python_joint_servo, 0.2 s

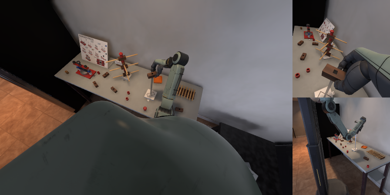R joints -26 28 104 36 -106 -15, 507 366 346, -26 13 -96, 42 91 0, 27, tips 20 33 149, 31 78 150, 8 78 150, -14 52 67. Torso joints 766. Base. Head 44 62. Camera 76 44 947, 34 32 -88, 69 -72 0
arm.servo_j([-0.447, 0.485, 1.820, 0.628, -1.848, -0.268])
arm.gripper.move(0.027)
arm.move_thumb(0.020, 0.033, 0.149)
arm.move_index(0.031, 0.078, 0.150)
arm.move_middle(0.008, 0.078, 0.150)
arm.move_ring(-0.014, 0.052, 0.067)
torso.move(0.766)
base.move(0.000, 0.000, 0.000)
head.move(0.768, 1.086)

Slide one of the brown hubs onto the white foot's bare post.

arm.servo_j([-0.447, 0.485, 1.820, 0.629, -1.847, -0.268])
arm.gripper.move(0.011)
arm.move_thumb(0.021, 0.049, 0.145)
arm.move_index(0.029, 0.070, 0.147)
arm.move_middle(0.007, 0.070, 0.147)
